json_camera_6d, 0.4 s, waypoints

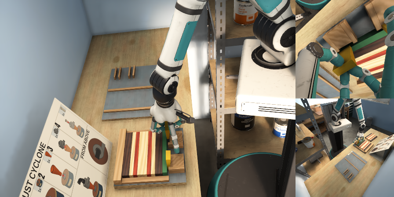R 68 104 1204, 7 63 77, -100 4 6, 15, tips 0 -16 132, 97 -32 140, 9 12 133, -9 13 132, -98 -32 140. Base. Camera 985, -14 -74 -66
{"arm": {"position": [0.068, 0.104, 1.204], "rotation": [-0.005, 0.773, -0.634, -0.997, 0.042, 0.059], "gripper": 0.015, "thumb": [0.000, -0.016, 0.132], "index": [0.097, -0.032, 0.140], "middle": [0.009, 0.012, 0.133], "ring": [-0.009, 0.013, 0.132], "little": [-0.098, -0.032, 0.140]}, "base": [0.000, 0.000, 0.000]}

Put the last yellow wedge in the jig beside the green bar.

{"arm": {"position": [0.070, 0.114, 1.208], "rotation": [-0.037, 0.769, -0.638, -0.997, 0.015, 0.076], "gripper": 0.000, "thumb": [0.000, -0.013, 0.131], "index": [0.097, -0.032, 0.140], "middle": [0.008, 0.010, 0.131], "ring": [-0.008, 0.011, 0.131], "little": [-0.098, -0.032, 0.140]}, "base": [0.000, 0.000, 0.000]}
